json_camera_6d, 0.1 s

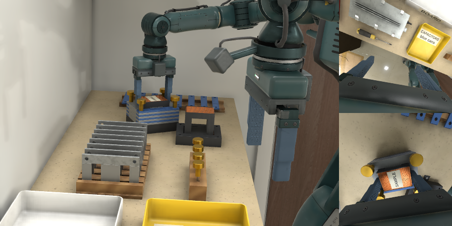R -46 -39 1577, -4 95 32, 92 -9 39, 77. L 132 54 763, -5 95 32, -14 -32 94, 110. Base. Camera 553, 5 -95 -32
{"right": {"position": [-0.046, -0.039, 1.577], "rotation": [-0.398, -0.307, 0.865, 0.916, -0.088, 0.391], "gripper": 0.077}, "left": {"position": [0.132, 0.054, 0.763], "rotation": [-0.989, 0.001, -0.147, -0.139, -0.322, 0.936], "gripper": 0.110}, "base": [0.000, 0.000, 0.000]}

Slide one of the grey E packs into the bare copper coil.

{"right": {"position": [-0.047, -0.047, 1.574], "rotation": [-0.396, -0.309, 0.865, 0.917, -0.085, 0.390], "gripper": 0.060}, "left": {"position": [0.133, 0.054, 0.763], "rotation": [-0.989, 0.000, -0.147, -0.139, -0.323, 0.936], "gripper": 0.110}, "base": [0.000, 0.000, 0.000]}
